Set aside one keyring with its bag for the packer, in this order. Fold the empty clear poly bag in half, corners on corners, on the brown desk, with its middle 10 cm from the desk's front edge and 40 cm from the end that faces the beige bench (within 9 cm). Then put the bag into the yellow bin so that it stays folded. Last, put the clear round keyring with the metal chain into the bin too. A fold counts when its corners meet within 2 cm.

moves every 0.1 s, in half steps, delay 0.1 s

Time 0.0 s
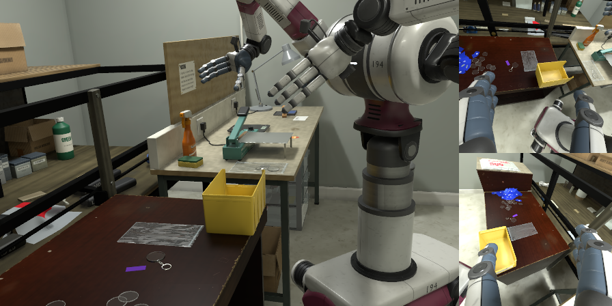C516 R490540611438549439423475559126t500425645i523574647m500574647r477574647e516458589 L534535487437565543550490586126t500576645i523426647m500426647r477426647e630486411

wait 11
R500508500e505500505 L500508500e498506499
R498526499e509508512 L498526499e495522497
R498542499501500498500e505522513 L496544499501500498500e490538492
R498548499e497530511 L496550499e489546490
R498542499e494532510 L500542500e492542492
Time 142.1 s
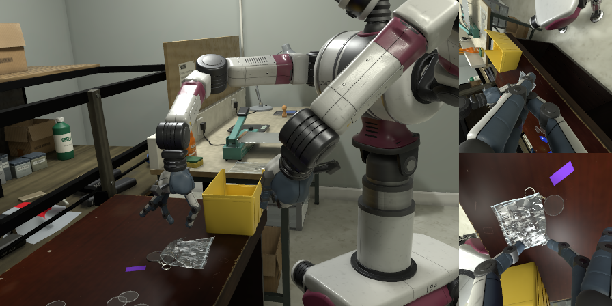C516 R459621511498600501409498541042t500470645i523603629m500529647r477601630e485532579 L519586449484574565517567427000t500475636i523491656m500468656r477491656e588492422

R476536510498478499500
R481534507500484498500 Lt500494495m500517498
R488532503500492500500 Lm500514498
R496530501500496500500 Lt500493494m500516498
R500528500 Lt500492493m500516497
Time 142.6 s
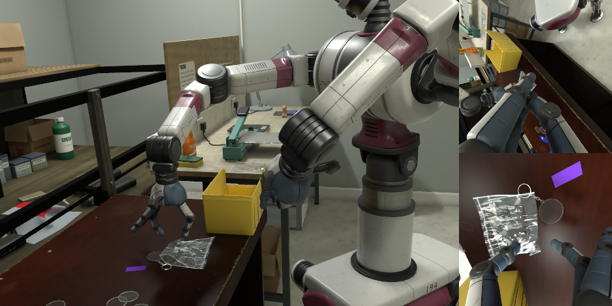C516 R454630513500600500403500526050t500465645i523603629m500533646r477601630e485539578 L519586449484575565517567427000t500476636i523491656m500468657r477491656e588492422

R500526500 Lm500513499
R500526500 Lt500494495m500513499
R500522500 Lt500493495m500513499
Lt500494496
R500504500 Lt500492494m500514498
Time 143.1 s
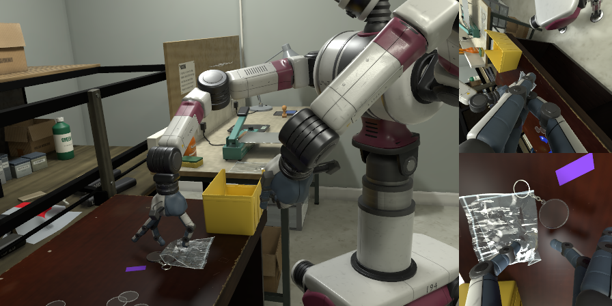C516 R454637513500600500403500525050t500465645i523603629m500533646r477601630e486544577 L519586449484575565517567427000t500476636i523491656m500468656r477491656e588492422

Rt500502500m500498500 Lt500493494
Ri500499501m500497500r500501499 Lt500494495
Ri500499500m500499500 Lt500494495
Rt500502500m500497500 Lm500514499
Rt500504499i500498502m500495499r500499501 Lt500494494
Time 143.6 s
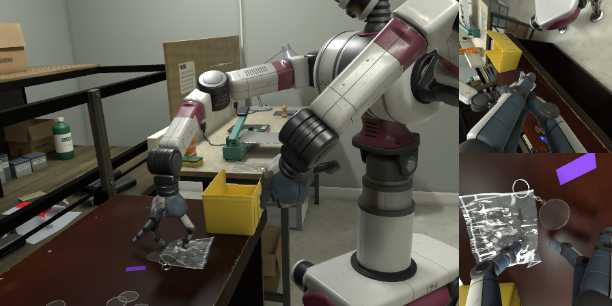C516 R454638513500600500403500525047t500466645i523601631m500531647r477601631e486544576 L519586449484574565517567427000t500475636i523491656m500467656r477491656e588492422

Rt500501500i500503498m500499500r500502498
Rt500504499i500502498m500495499r500500499
Rt500504500i500503497m500497500r500502498
Rt500504500i500503497
Rt500500501m500500501 Lt500494495
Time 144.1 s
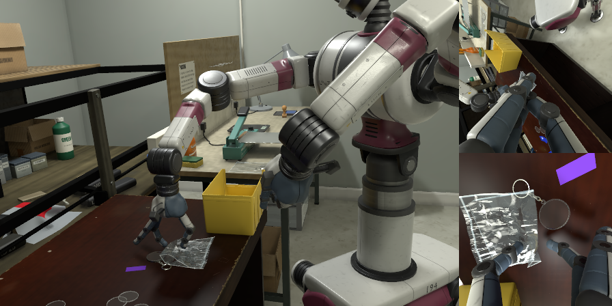C516 R454638513500600500403500525037t500471644i523599633m500526646r477599632e486544576 L519586449484574565517567427000t500475636i523491656m500467656r477491656e588492422

Rt500502500i500502498m500496500r500501499
Rt500500501i500504497m500500501r500503497 Lt500494496
Rt500504499i500502498m500495499r500501499
Rt500505500i500504496m500497500r500504496 Lt500493495m500514498
Rt500505500 Lt500495496
Rt500500501i500502498m500500501r500504496 Lt500495495m500514499
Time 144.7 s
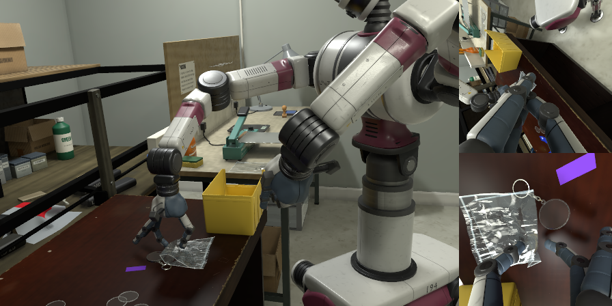C516 R454638513500600500403500525030t500474645i523601631m500522646r477599633e486544576 L519586449484574565517567427000t500475636i523491656m500467656r477491656e588492422

Rt500503499i500498502m500495499r500502498
Rt500501500i500501500m500499500r500504496
Rt500504499i500497503m500495499r500503498
Rt500504500i500501499m500497500r500505496
Rt500504500
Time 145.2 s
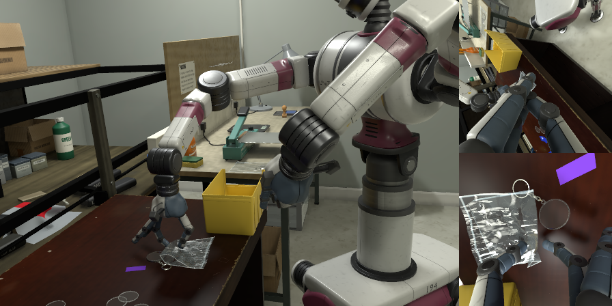C516 R454638513500600500403500525024t500477645i523602630m500519646r477598633e486544576 L519586449484574565517567427000t500475636i523491656m500467656r477491656e588492422

Rt500500501i500502498m500500501
Rt500502499i500500499m500496499r500499500
Rt500501500i500502498m500499500r500501499 Lt500495496
Rt500503499i500501499m500496499r500500499
Rt500504501i500504496m500497501r500503497 Lm500514498
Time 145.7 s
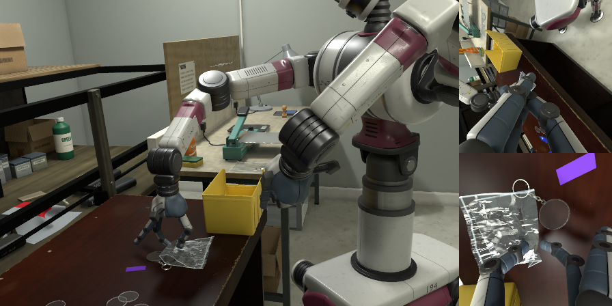C516 R454638513500600500403500525017t500481644i523599633m500515646r477599632e486544576 L519586449484574565517567427000t500475636i523491656m500467656r477491656e588492422

hold
Rt500504501
Rt500502499i500504497m500496499 Lm500513499
Rt500502500i500502498m500499500r500502498 Lt500495495
Rt500503500i500504497m500497500r500504496
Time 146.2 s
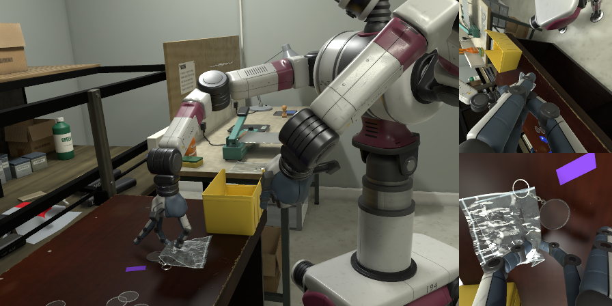C516 R454638513500600500403500525009t500485645i523599632m500512647r477598633e486544576 L519586449484574565517567427000t500475636i523491656m500468655r477491656e588492422

Rt500505500m500495500 Lm500514500
Rt500505500
Rt500505500m500494500
Rt500506500m500494500 Lt500494495m500514499
Rt500506499m500493499 Lt500492493m500517497
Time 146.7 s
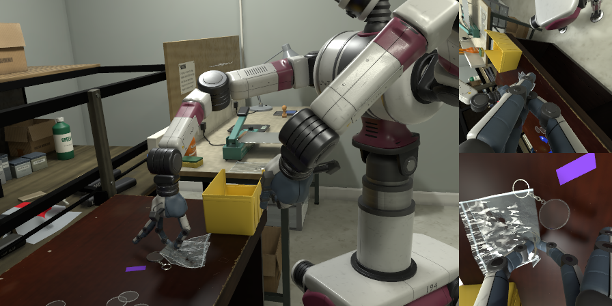C516 R454638513500600500403500525001t500489646i523601631m500508648r477598634e486544576 L519586449484574565517567427000t500476636i523491656m500468657r477491656e588492422

Rt500507499m500493498 Lt500492494m500514498
Rt500504498m500493497 Lt500493495
Rt500506497i500499501m500490495r500503498 Lt500494495m500513499
Ri500498502r500501499 Lt500493493
Ri500497503r500499500 Lt500494494
Ri500497503r500498501 Lt500495495
